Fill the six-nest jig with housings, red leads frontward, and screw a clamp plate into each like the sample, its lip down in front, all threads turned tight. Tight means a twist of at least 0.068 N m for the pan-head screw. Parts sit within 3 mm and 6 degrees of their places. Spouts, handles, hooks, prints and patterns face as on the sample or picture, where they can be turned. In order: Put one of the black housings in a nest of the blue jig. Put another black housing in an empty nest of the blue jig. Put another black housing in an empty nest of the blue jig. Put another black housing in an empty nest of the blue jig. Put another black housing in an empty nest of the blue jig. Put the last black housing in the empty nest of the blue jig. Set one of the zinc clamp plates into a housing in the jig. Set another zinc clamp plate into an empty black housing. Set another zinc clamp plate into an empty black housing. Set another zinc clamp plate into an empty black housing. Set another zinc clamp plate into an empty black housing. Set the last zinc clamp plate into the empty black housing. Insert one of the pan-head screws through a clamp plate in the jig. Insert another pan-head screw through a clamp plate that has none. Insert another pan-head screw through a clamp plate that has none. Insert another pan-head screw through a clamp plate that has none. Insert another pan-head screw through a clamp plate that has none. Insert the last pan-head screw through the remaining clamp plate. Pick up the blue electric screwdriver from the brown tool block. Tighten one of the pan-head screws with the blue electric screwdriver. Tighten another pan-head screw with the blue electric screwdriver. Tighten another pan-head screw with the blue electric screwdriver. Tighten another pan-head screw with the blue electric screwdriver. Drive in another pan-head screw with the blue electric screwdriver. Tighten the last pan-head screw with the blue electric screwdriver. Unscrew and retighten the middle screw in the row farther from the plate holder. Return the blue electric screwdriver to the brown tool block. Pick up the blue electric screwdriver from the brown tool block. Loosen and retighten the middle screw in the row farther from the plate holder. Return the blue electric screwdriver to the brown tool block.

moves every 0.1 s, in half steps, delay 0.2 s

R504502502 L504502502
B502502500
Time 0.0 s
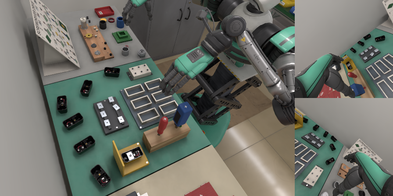C553 R505628454500600502410501456096t515488623i521606624m504606625r487607622l472604602e543619539 L538618355500600498590500544096t515512623i521394624m504394625r487393622l472396602e629612336

B507509500
B514517501
B521526501
B526532501
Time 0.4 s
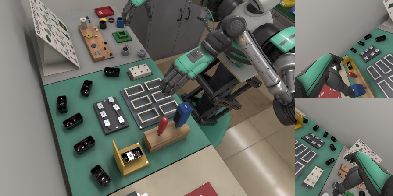C553 R504628452500600501410500456096t515488623i521606624m504606625r487607622l472604602e543619537 L537617354500600498590501544096t515512623i521394624m504394625r487393622l472396602e629612334

B530537501
B532540502
B533541502
B532539501
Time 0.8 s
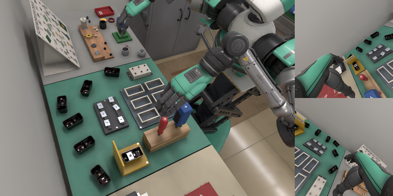C553 R500628432500600502410501456096t515488623i521606624m504606625r487607622l472604602e539619521 L533618334501600499590500544096t515512623i521394624m504394625r487393622l472396602e626612318

B529536501
B525531501
B519524501
B513516501
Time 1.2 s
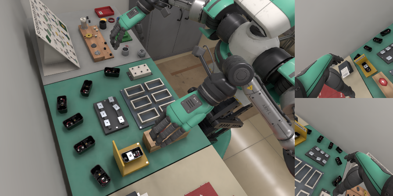C553 R495628410500600502410501456096t515488623i521606624m504606625r487607622l472604602e534619499 L529618312501600499589500545096t515512623i521394624m504394625r487393622l472396602e621612297

hold
hold
hold
hold
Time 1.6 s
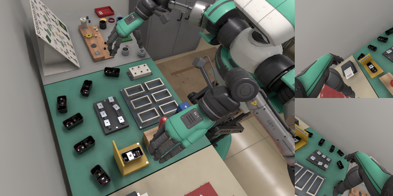C553 R494628403500600502410501456096t515488623i521606624m504606625r487607622l472604602e531619489 L528618305500600499589500545096t515512623i521394624m504394625r487393622l472396602e619612287

hold
hold
hold
hold
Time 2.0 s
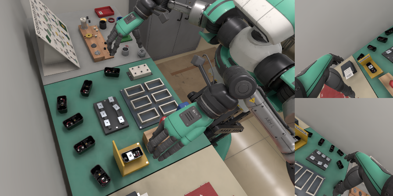C553 R494628404500600502411501455096t515488623i521606624m504606625r487607622l472604602e531619489 L527618306501600499589500545096t515512623i521394624m504394625r487393622l472396602e619612288

hold
hold
R502502501
R502510501e492512485 L502510501e479520506
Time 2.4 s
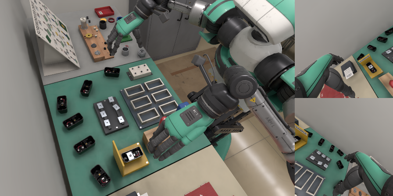C553 R494628404500600502411501455096t515488623i521606624m504606625r487607622l472604602e531619489 L528618306500600499589500545096t515512623i521394624m504394625r487393622l472396602e619612288

R502526501e486528482 L502526501e468548507
R500542500501500498500e482548482 L499544502501500498500e460574505
R498554499e479558483 L498556499e458584504
R498560499e482562487 L498562499e461588503
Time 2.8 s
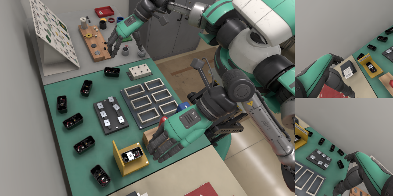C553 R494632404500600502411501455096t515488623i521606624m504606625r487607622l472604602e531622490 L528621306501600499589500545096t515512623i521394624m504394625r487393622l472396602e618616288

R502552501e480558486 L502552501e463578502
R503544504e479558483 L504544502e463570502
R505542504e477558482 L504540502e463568502
R504542502e477558482 L504542502e463568502
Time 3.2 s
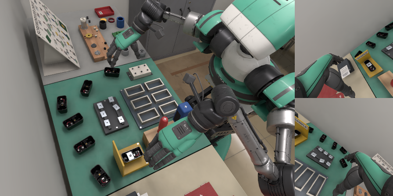C553 R493644403501600502411502455096t515488623i521606624m504606625r487607622l472604602e528633489 L527634305501600499589499545096t515512623i521394624m504394625r487393622l472396602e612634287

R502540501e476556481 L504540502e463568502
R504538502e476556481 L505538503e461568503
R507530504e475556479 L507530504e458564504
R507514504499500502500e476544477 L507514504499500502500e466540501
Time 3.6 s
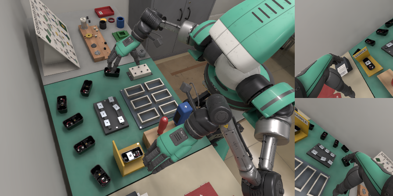C553 R493653403501600502410502455096t515488623i521606624m504606625r487607622l472604602e525645488 L527643305501600499589499545096t515512623i521394624m504394625r487393622l472396602e606648286

R507500504 L506498505
R505494503
hold
hold
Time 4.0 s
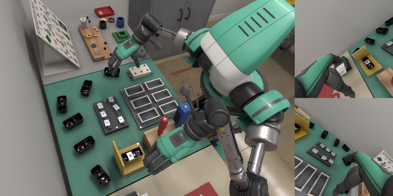C553 R494655404500600502410501455096t515488623i521606624m504606625r487607622l472604602e522653486 L528645306500600499589500545096t515512623i521394624m504394625r487393622l472396602e601657286

hold
hold
Rr500497501 L502502501
R504502502i501500500m501500500r500476499l501488505
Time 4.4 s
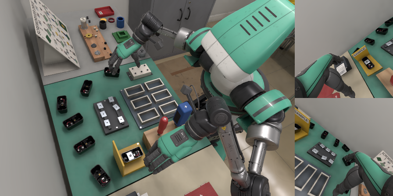C553 R494655404500600502410501455096t515488623i521606624m504606625r487607622l472604602e522652486 L528645306500600499589500545096t515512623i521394624m504394625r487393622l472396602e601656286

Ri502500500m502500500r501442481l504457504
Rr502439455l507437481
Ri502500500r503460449l506449456
Rl503476456
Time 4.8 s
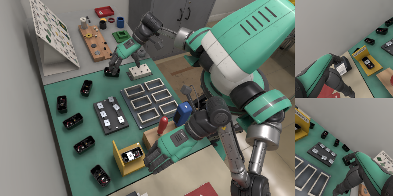C553 R494655404500600502410501455096t515488623i522605624m505606625r487564614l474576609e522653486 L528645306500600499589500545096t515512623i521394624m504394625r487393622l472396602e601656286

Rr501499487l500498474
Rr500500496l500500494
Rr500501496l500501497
R503502499498500499500
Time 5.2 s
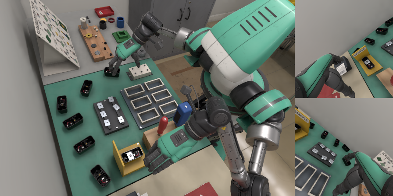C553 R494655404500600502410501455096t515488623i524605624m506606625r490539570l478539562e522653486 L528645306500600499589500545096t515512623i521394624m504394625r487393622l472396602e601656286

R505504494495500496500r500500498l501500498
R507508486490500493500l501500499e496506494
R511510478486500489500e497504496
R513510473479500483500r500501500e499504497
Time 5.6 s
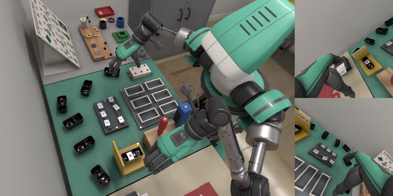C553 R494655403502600500410502455096t515488623i524605624m506606625r490540566l479539560e522653486 L528645306500600499589500545096t515512623i521394624m504394625r487393622l472396602e601656286

R515508465475500479500e499504497
R517508460471502473500e499504497
R521506457467504466500e500504500
R523502453461506461500e501504503
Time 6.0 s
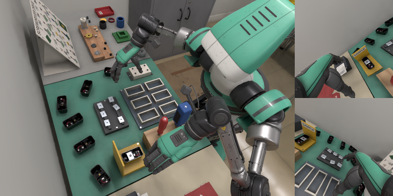C553 R497657395515598484411507455096t515488623i524605624m506606625r490540566l479539560e523652488 L528645306500600499589500545096t515512623i521394624m504394625r487393622l472396602e601656286

R525492450458510455500e501504503
R525484450453514446500e500504500
R520470450450520438500e503502504
R515460452448524428500e501502503
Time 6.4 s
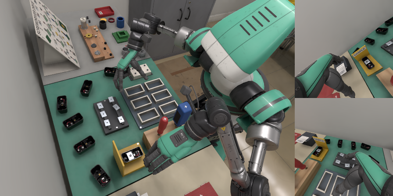C553 R503656383542580457413522456096t515488623i524605624m506606625r490540566l479539560e524652490 L528645306501600499589500545096t515512623i521394624m504394625r487393622l472396602e601657286

R508448457447526421500e503500504
R499442466450526416500e500502500
R488436474454526413500e497498496
R480440481458526408500e495498493
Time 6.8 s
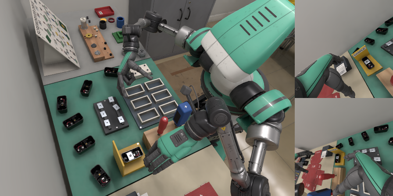C553 R506645372562528427426551458096t515488623i524605624m506606625r490540566l479539560e526651493 L528645306501600499589500545096t515512623i521394624m504394625r487393622l472396602e601657286

R470444488461524406500e495498493
R463452493466520406500e495496493
R459462498470518405500e492494489
R451472500473518405500e492492489
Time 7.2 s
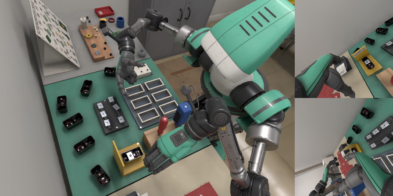C553 R500630367544466417463578449096t515488623i524605624m506606625r490540566l479539560e528650495 L528645306501600499589500545096t515512623i521394624m504394625r487393622l472396602e601657286

R442486505477520402500e492494489
R433498510478520400500e492492489
R427516513478520398500e489492486
R420530519481524397500e489494486
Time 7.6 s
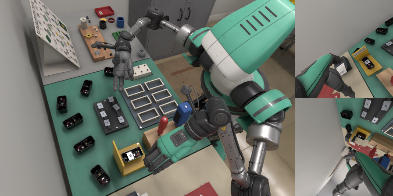C553 R486624368494436423512576436096t515488623i524605624m506606625r490540566l479539560e528647496 L528645306500600499589500545096t515512623i521394624m504394625r487393622l472396602e601656286

R414546525482528396500e489494486
R414560531482532391500e489492486
R414576540481538384500
R413586551477548378500
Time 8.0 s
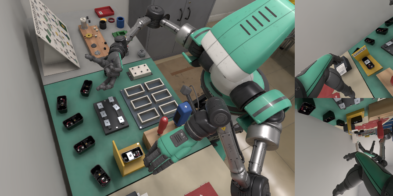C553 R465632372435455439546541421096t515488623i524605624m506606625r490540566l479539560e529645496 L528645306501600499589500545096t515512623i521394624m504394625r487393622l472396602e601656286

R422584560474556376500
R441574562472560384500
R461558561472560397500e480490472
R477544556472560411500e479486470
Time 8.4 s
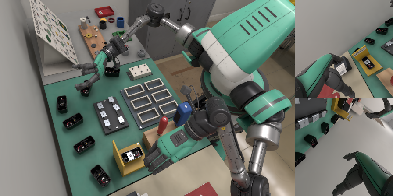C553 R446652385407524472526489404096t515488623i524605624m506606625r490540566l479539560e529643496 L528645306501600499589500545096t515512623i521394624m504394625r487393622l472396602e601656286

R488530552473560422500e482486473
R499522548475560432500e482488473
R506516543476558439500
R510510538477556447500
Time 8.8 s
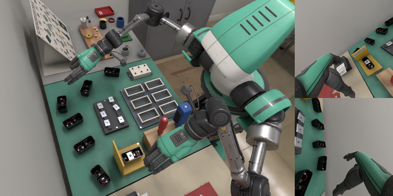C553 R442663398434575499469471410096t515488623i524605624m506606625r490540566l479539560e527641494 L528645306501600499589500545096t515512623i521394624m504394625r487393622l472396602e601656286

R516508535479552452500
R518506531483550458500
R518504527486546464500
R520502523488540470500
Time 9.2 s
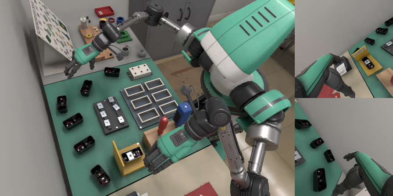C553 R445666406468595505427479436096t515488623i524605624m506606625r490540566l479539560e526639492 L528645306500600499589500545096t515512623i521394624m504394625r487393622l472396602e601657286

R519500520491534473500
R516500517493528479500
R514500513494524484500
R513500511495518487500
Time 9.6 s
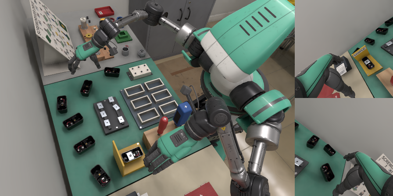C553 R449667410491600503408493461096t515488623i524605624m506606625r490540566l479539560e525638490 L528645306501600499589500545096t515512623i521394624m504394625r487393622l472396602e601657286

R510500507497512492500
R505500504500506496500
R504500502
R504500502500500500500
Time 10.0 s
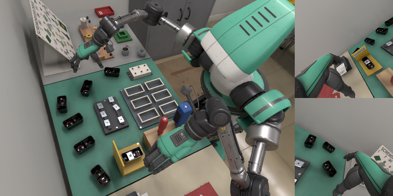C553 R451667412499600500404500472096t515488623i524605624m506606625r490540566l479539560e525637489 L528645306501600499589500545096t515512623i521394624m504394625r487393622l472396602e601657286

hold
R502500501
R501504498500502500500t500504501i500493501m500496500
R500512496500508500500t500510501i500487501m500490500
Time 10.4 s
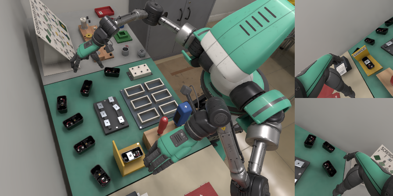C553 R451667412500600501404500473096t515488623i524605624m506606625r490540566l479539560e525637489 L528645306501600499589500545096t515512623i521394624m504394625r487393622l472396602e601657286

R496524489500518500500t500511501i500486501m500488500
R493540479500530500500t500512500i500488500m500488500
R488554470500540500500t500512500i500489500m500488500
R487562467499544502500t500513500i500496500m500488500
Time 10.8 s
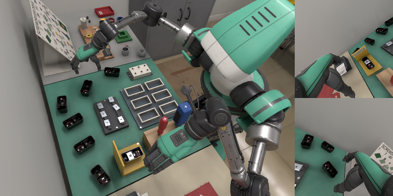C553 R450670410500600500402500482081t515498624i524592626m506596625r490540566l479539560e524637487 L528645306501600499589500545096t515512623i521394624m504394625r487393622l472396602e601657286

R489554472499538502500t500507500i500496500m500495500
R496538485500522500500t500505500i500497500m500495500e479504452
R500522496500508500500t500507500i500495500m500497500r500500499
R504510502t499500500i500499500m500499500r500499500
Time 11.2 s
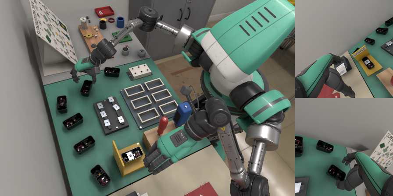C553 R447682404500600500401500511059t515510624i524584626m506584625r490540566l479539560e519638478 L528645306501600499589500545096t515512623i521394624m504394625r487393622l472396602e601657286

Rt500508499i500496499m500496499r500500499
Rt500498500i500501500m501499500r500500501
R502500501i500501500
hold
hold
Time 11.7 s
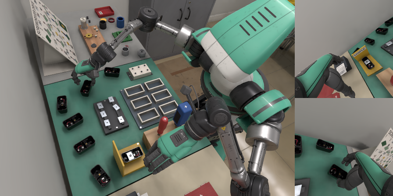C553 R447684404500600500401500512050t515515624i524580625m506580625r490540566l479539560e518638477 L528645306501600499589500545096t515512623i521394624m504394625r487393622l472396602e601657286

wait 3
R505502503
hold
hold
R504500502
hold
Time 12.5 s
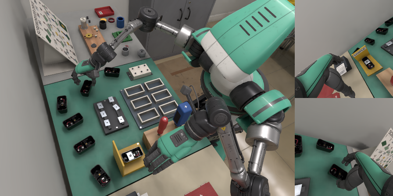C553 R448684404500600500401500512054t515512624i524581625m507581625r490540567l479539560e518638477 L528645306501600499589500545096t515512623i521394624m504394625r487393622l472396602e601657286

hold
R502506501
R502512501
R502522501
R502530501501500503500
R502530501
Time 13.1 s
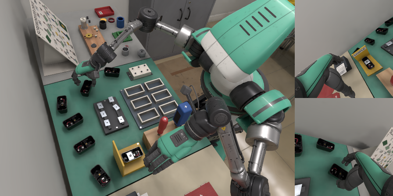C553 R448685404500600500401500512054t515512624i524581625m507581625r490540567l479539560e518639477 L528645306501600499589500545096t515512623i521394624m504394625r487393622l472396602e601657286

R502522501
R502512501
hold
hold
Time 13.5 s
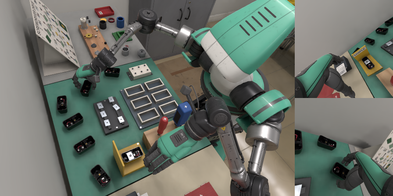C553 R447691404499600501401499512054t515512624i524581625m507581625r490540567l479539560e518641477 L528645306501600499589500545096t515512623i521394624m504394625r487393622l472396602e601657286

hold
Rt500505500i500495500m500495500
hold
Rt500505500i500495500m500495500
Rt500504500i500495500m500495500
Rt500504500i500495500m500495500
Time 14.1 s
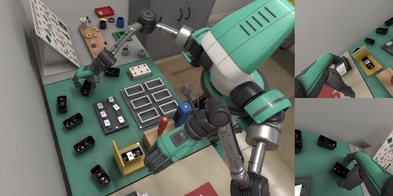C553 R447691404499600501401499512047t515516624i524578625m507577625r490540567l479539560e518641477 L528645306501600499589500545096t515512623i521394624m504394625r487393622l472396602e601657286

Rt500504500i500495500m500495500
Rt500504500i500495500m500499500
Rt500502500i500499500m500499500r500500499
Rt500509498i499496499m499496498r500500498l500500499
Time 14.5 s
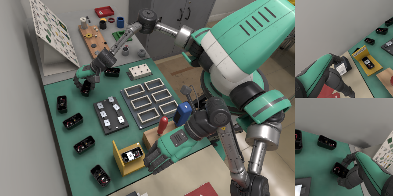C553 R447691404499600501401499512039t515519624i524573626m507573626r490540567l479539560e518641477 L528645306501600499589500545096t515512623i521394624m504394625r487393622l472396602e601657286

Rt501515496i499493498m499492497r500500497l500500497
R504498502t501517496i499492498m499491497r500500497l501500497
R504486502t502517496i499491498r500500497
R508474502500494500500m500491498r500500497l501501497
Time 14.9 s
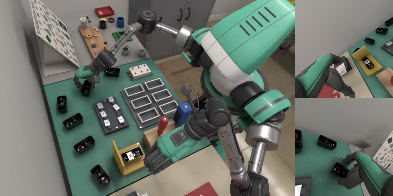C553 R447691404499600501401499512037t515520624i524572625m506572625r490540565l479539558e518641477 L528645306501600499589500545096t515512623i521394624m504394625r487393622l472396602e601657286

R519466502500482500500t501517497r500500497
R534466503500468500500r500500497l500500498
R549476504500452500500r500500497l500500498e516500532
R561486503500440500500e522504542
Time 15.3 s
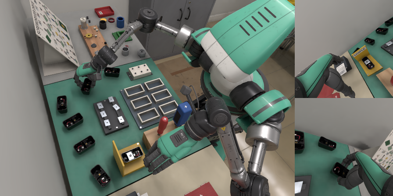C553 R449686404499600501400499506036t515521624i523572625m506571625r491540561l479540555e519640479 L528645306501600499589500545096t515512623i521394624m504394625r487393622l472396602e601657286

R569490505500430500500e526510546
R573492505501426498500r499501498l500501498e526512542
R576490504499424497500
R576490504499424497500
